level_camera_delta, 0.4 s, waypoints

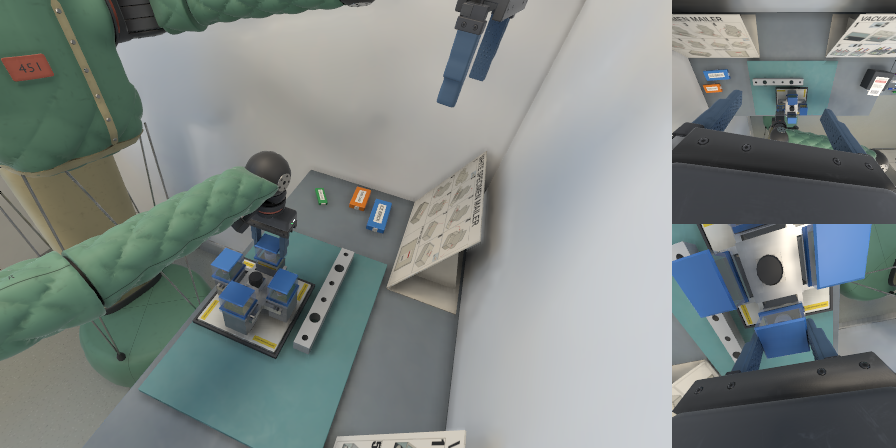R -92 591 534, 0 100 -1, -94 0 35, 56. L 173 132 412, 0 100 0, -56 0 -83, 110. Base. Camera 740, 7 68 73, 99 -11 0

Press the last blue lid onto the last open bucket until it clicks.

R500516499500500500490 L500500500 B500500500
